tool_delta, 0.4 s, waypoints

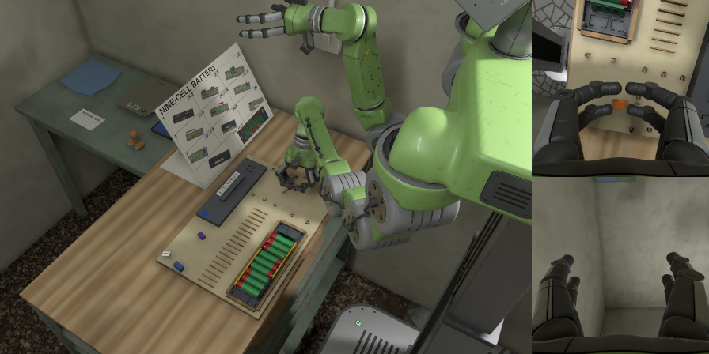R -18 571 1049, -84 18 51, -52 0 -85, 126, tips 18 -74 147, 18 74 147, -18 74 147, -18 -74 147. L 83 1050 888, -13 94 -30, -93 -1 37, 4, tips 18 13 128, 18 -6 127, -18 -18 131, -18 18 131. Base. Camera 1120, 0 75 67, 100 0 0

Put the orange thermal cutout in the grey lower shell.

R500501500500500500500 L653507541497501507499t500500500i500500500m500508496r500492496 B500500500
